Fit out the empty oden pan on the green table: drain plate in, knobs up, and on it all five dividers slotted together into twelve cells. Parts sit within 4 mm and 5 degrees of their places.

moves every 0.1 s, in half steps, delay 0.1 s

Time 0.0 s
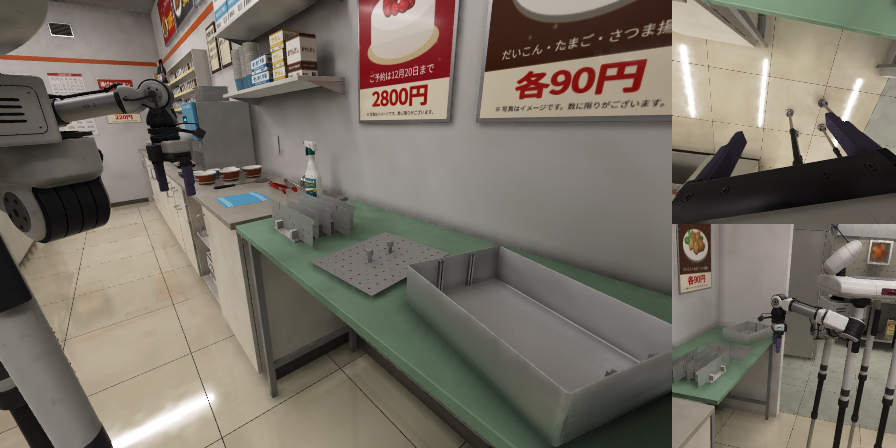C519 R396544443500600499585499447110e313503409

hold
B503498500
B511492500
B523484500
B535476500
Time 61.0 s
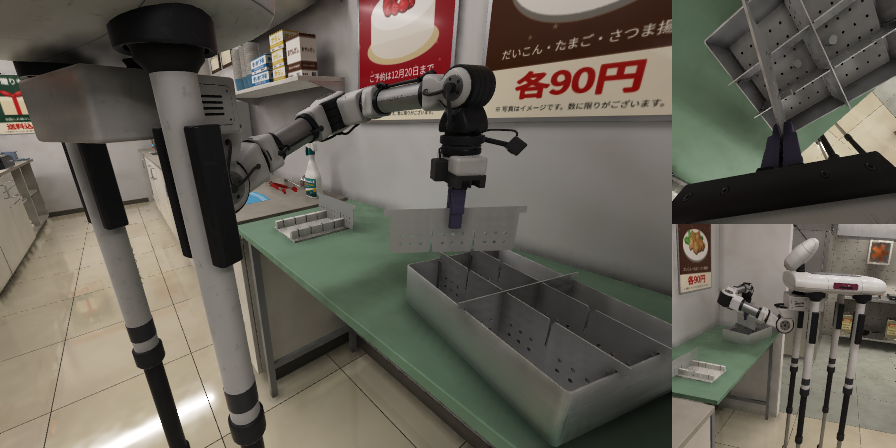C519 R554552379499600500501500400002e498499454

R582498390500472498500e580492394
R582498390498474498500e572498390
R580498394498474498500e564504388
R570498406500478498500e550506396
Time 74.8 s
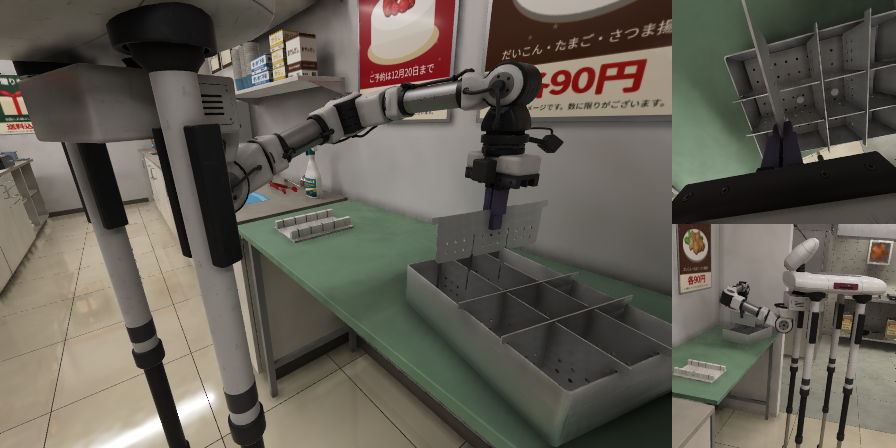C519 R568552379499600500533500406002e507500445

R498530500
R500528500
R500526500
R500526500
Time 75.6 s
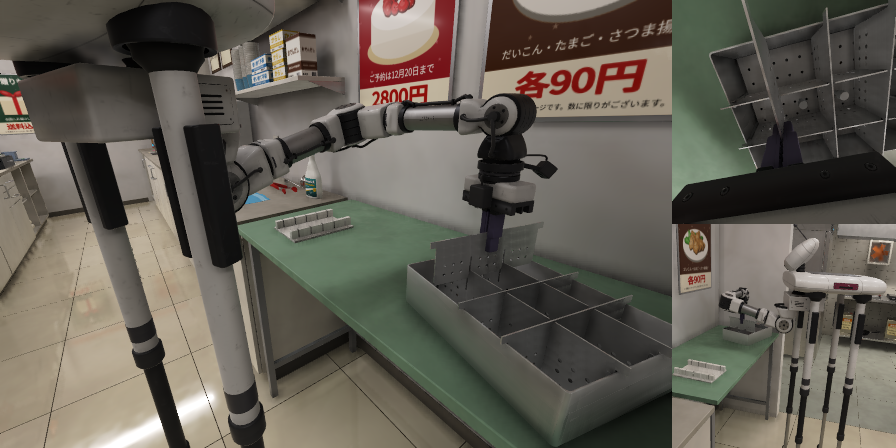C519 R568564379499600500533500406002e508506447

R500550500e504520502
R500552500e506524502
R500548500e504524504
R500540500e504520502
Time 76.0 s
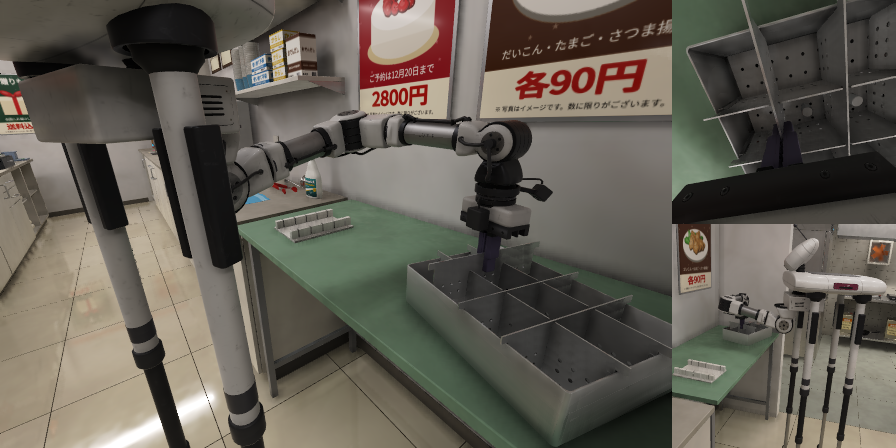C519 R568574379499600500533500406002e508510447

R500528500e502516502
R498518500e502508500
R498510498
hold
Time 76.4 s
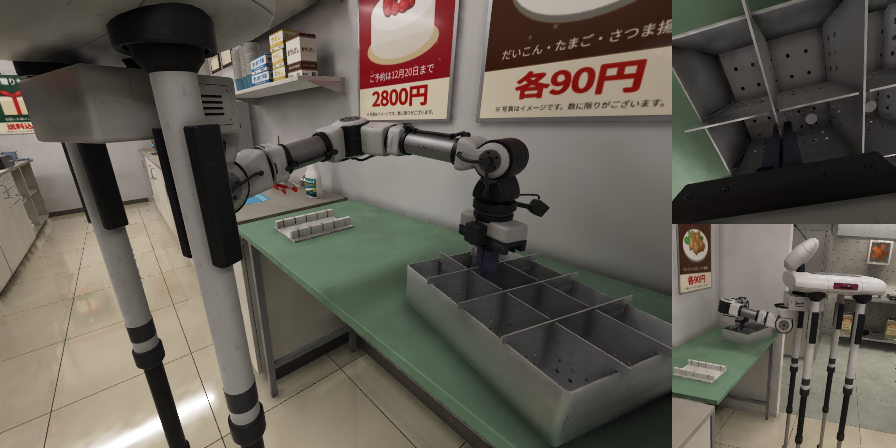C519 R568580379499600500533500406002e509513448

R500500500
hold
hold
R500502500500500500528
hold
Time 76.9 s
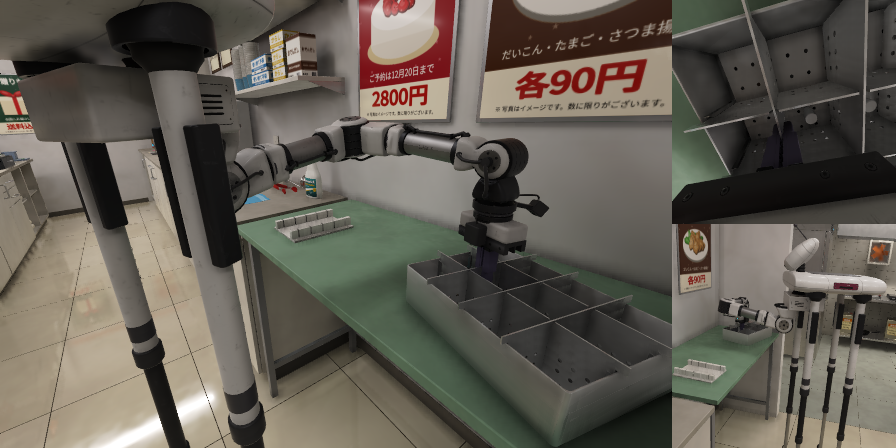C519 R568580379499600500533500406002e509513448

hold
hold
hold
hold
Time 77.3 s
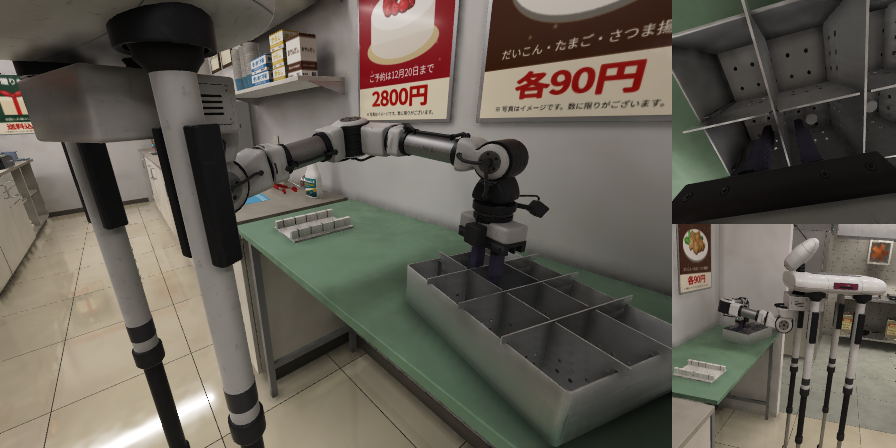C519 R568580379499600500533500406030e509513448

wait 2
R500486500
R500468500
R500440500
R498420494e494458492
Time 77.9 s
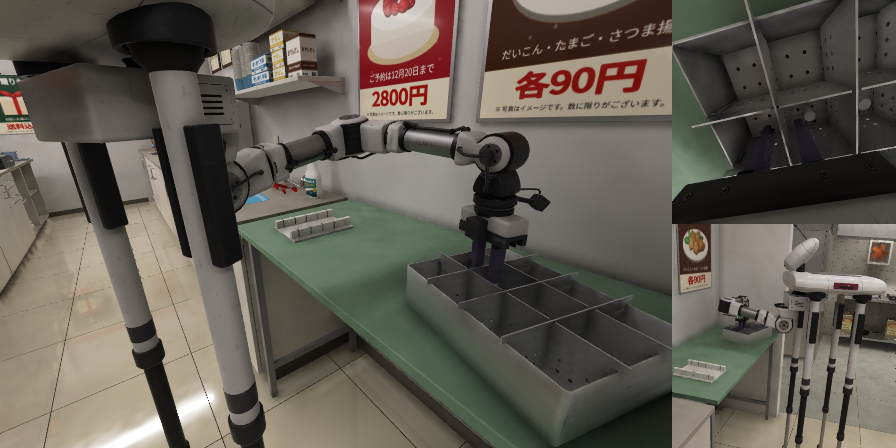C519 R568576379500600500533500406030e509512448

R492402474e500448480
R486398450500500500540e508444466
R478402426500500500540e516448454
R476410416500500500540e520452446
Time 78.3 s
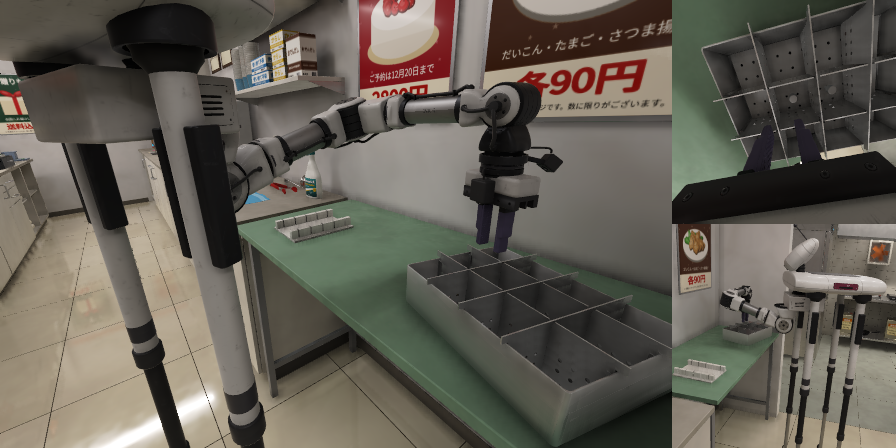C519 R566557372500600500533500406030e509503444

R476422420500500502540e520460446
R480436434500500502540e514466454
R486458454500500500540
R490474472500500500540
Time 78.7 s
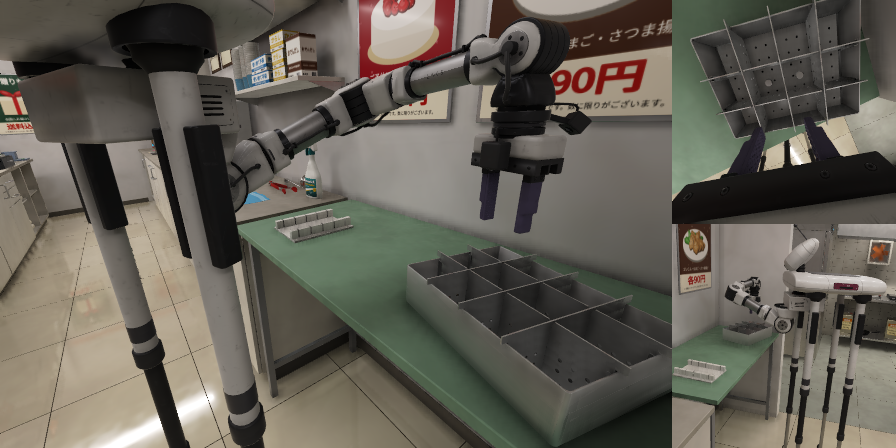C519 R561542357499600500533500406062e512494434

R496488488500500500540
R500496496500500500529
hold
hold
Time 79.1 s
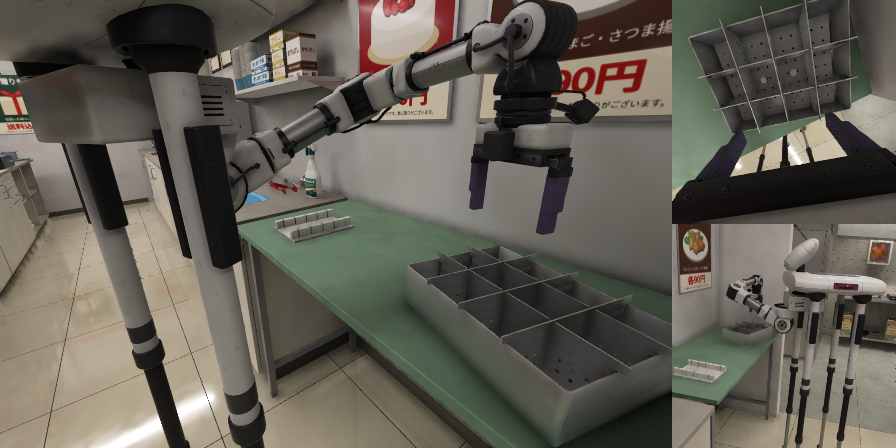C519 R560539355499600500533500406110e513492431

hold
hold
hold
hold
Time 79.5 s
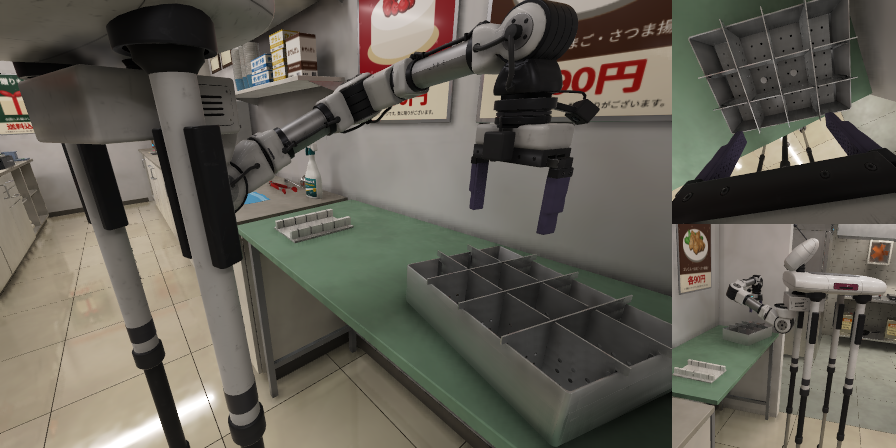C519 R560539355499600500533500406110e513492431

hold
hold
hold
hold
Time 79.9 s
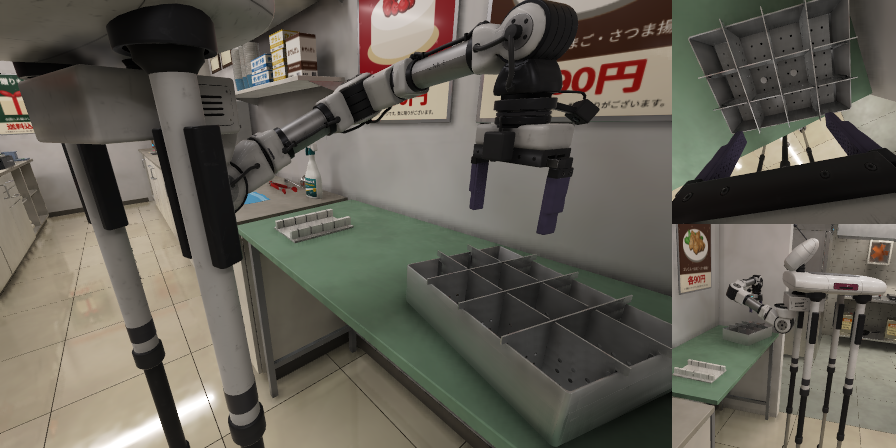C519 R560539355499600500533500406110e513492431

done
